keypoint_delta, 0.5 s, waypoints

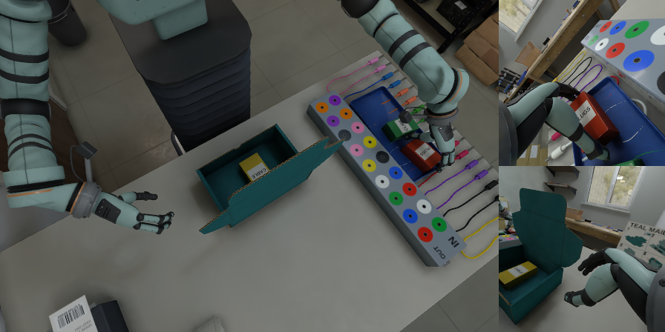R -180 537 109, 52 80 29, 67 -17 -72, 44, tips 13 11 104, 17 67 105, 3 67 105. L 459 663 276, 0 100 0, -60 0 80, 81, tips 13 18 99, 18 -94 101, 4 -84 105. Base. Camera 697, 0 94 34, 100 0 0

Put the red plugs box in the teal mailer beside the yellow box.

R500500500497501504503499497t500499500i500500500m500500500 L500500500509500489491500513t500483506i500513505m500507500 B500500500
